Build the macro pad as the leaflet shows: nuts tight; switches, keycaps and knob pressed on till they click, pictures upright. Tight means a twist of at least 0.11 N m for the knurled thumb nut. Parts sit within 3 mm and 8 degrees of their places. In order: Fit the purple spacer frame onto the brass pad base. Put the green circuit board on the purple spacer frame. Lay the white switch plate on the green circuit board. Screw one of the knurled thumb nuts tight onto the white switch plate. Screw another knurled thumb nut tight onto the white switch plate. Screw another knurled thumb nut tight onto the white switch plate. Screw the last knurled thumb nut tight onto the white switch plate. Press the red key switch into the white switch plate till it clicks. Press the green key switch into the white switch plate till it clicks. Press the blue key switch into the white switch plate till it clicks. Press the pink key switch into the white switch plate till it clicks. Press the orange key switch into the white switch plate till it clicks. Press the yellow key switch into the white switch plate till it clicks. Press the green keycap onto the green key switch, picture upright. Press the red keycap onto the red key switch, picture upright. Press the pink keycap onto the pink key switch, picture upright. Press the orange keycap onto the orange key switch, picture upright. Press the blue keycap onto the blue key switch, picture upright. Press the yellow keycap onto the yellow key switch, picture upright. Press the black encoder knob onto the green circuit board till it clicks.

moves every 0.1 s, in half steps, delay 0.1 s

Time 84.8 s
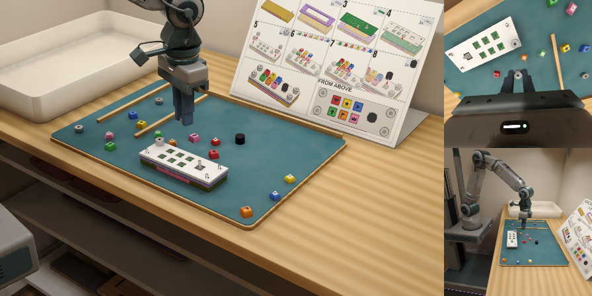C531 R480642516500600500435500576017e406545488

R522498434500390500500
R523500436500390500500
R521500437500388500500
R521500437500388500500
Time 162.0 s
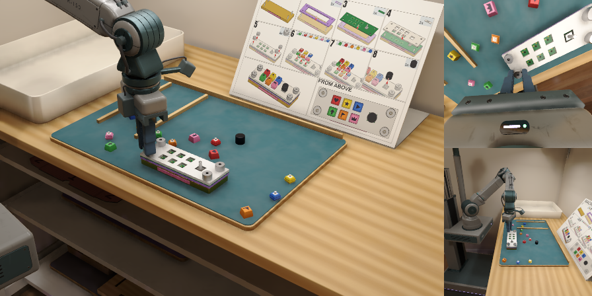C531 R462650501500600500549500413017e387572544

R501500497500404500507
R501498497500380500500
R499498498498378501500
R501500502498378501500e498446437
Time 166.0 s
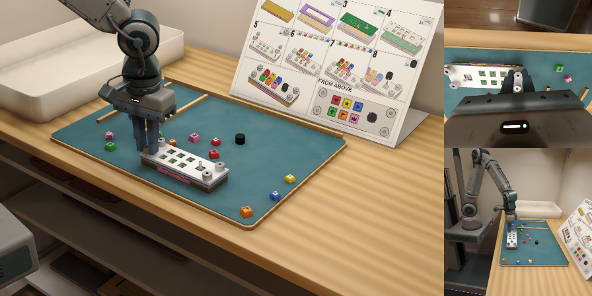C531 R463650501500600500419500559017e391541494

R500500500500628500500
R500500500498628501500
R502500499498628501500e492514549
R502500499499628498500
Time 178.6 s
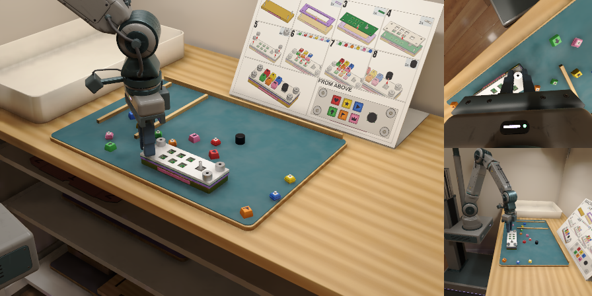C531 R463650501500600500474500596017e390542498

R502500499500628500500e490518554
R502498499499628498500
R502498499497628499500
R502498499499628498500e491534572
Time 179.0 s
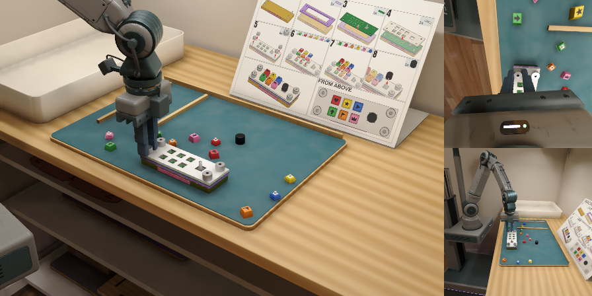C531 R463650501500600500559500581017e388546508

R502498499500628500500
R502498499499626498500
R502498499499626498500
R502498499499628498500e497560578
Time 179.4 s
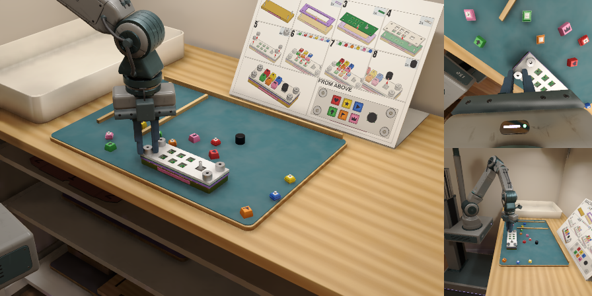C531 R463650502500600500600500505017e386553523

R502498499500628500500
R502498499500628500500
R501498497500628500500
R501498497497620499500
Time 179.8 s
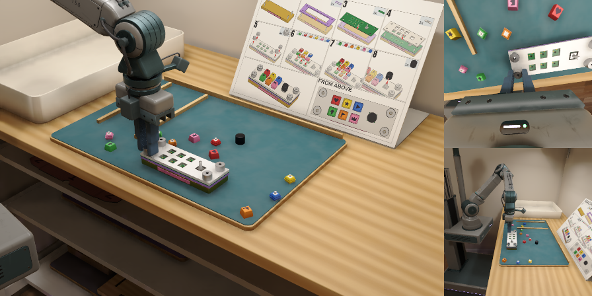C531 R463650502500600501566501425017e387565538

R501498497497578499500
R502498499500532500500
hold
hold
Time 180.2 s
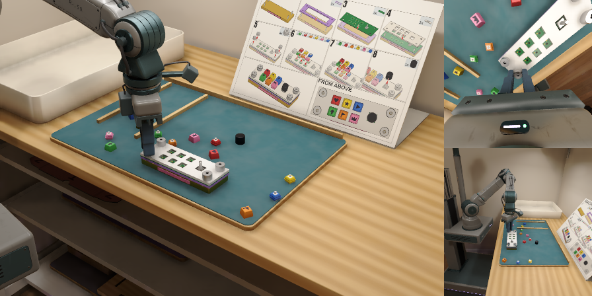C531 R463650502500600501525501403017e388574545

R500500500500500500500
hold
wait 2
R501500497500452500510
R501498497500406500507
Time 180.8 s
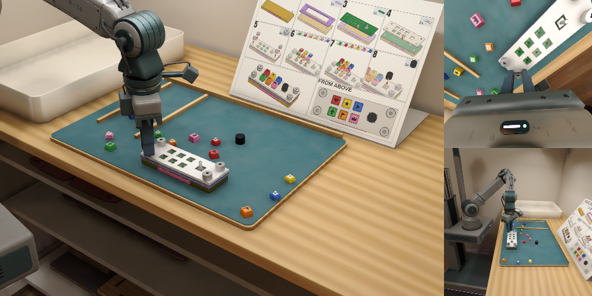C531 R463650502500600501527501404017e388573545

R501498497500384500500
R501498497500384500500
R501500497500384500500e496446442
R501500497500384500500
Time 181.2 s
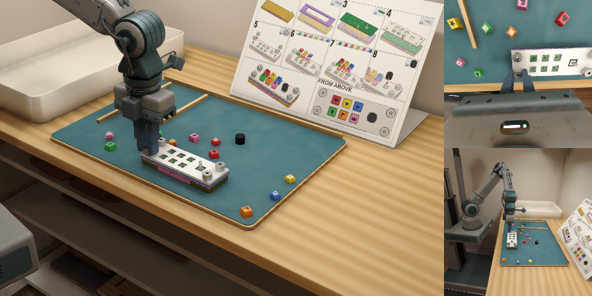C531 R463650502500600500588500452017e386562535

R500500500500384500500
R500498500500382500500
R500500500501382502500
R500500500501384502500e508466435
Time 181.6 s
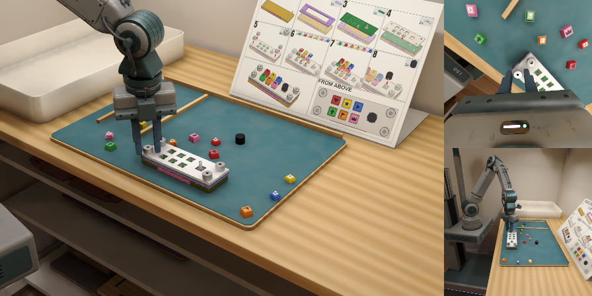C531 R463650501500600500595500532024e386552521

R500500500500384500500
R498500501500384500500
R500500500500384500500
R500500500501384502500e509482453
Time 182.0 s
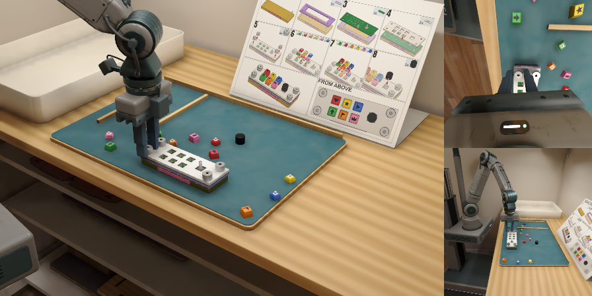C531 R463650501500600500542500591024e388546508

R498500501501384502500
R500500500500384500500
R500500500500384500500
R500500500500384500500
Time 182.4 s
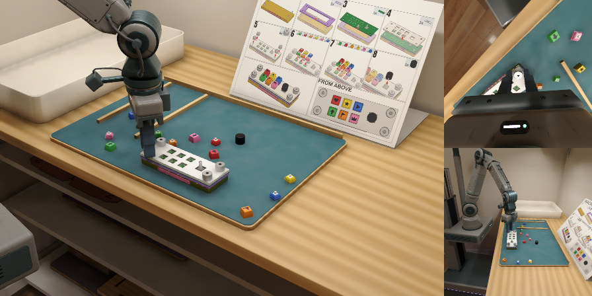C531 R463650501500600500462500593024e390542498

R500500500500384500500e505496481
R500500500501392502500
R500500500501430502500
R502500499500470500500
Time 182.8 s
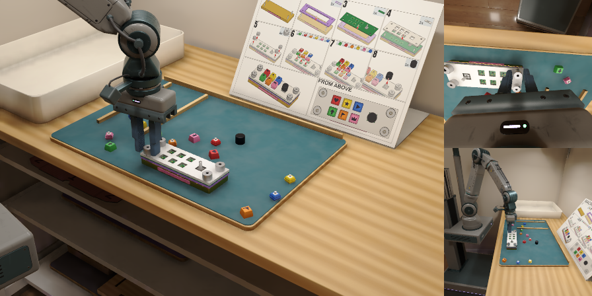C531 R463650502500600500408500540024e391541494

hold
R498500501
hold
hold
R500500500500546500483
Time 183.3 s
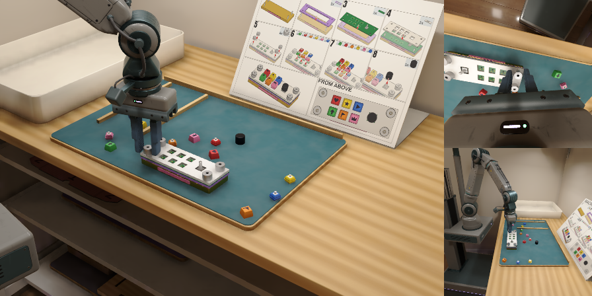C531 R463650501500600500406500534024e391541493

R500500500500592500500
R500500500500614500500
R500500500500616500500e491506528
R502500499499616498500
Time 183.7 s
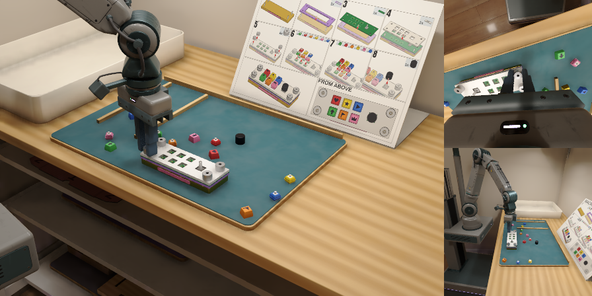C531 R463650501500600500442499581017e391542495

R502500499499616498500
R502500499499616498500
R502498499500616500500e492516549
R501498497500616500500
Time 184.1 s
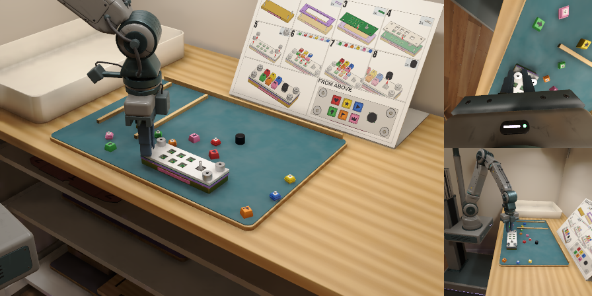C531 R462650502500600501520499598017e389543502

R502498499497616499500
R502498499497616499500
R502498499497616499500
R501498497499616498500e493540571
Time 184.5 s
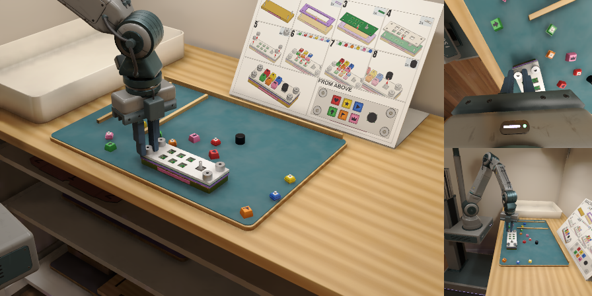C531 R462651502500600500585500553017e387548513

R501498497500616500500
R502498499500616500500
R502498499500612500500
R502498499497590499500
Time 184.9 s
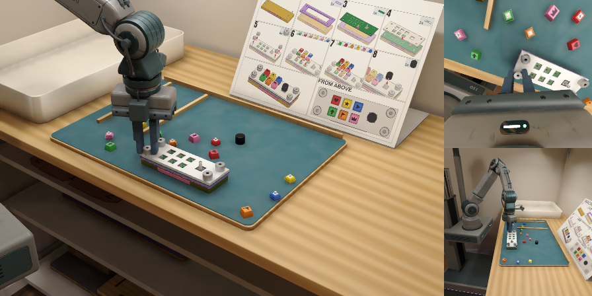C531 R462651501500600501597500475017e386556527

R502498499497564499500
R502498499500534500500
hold
hold
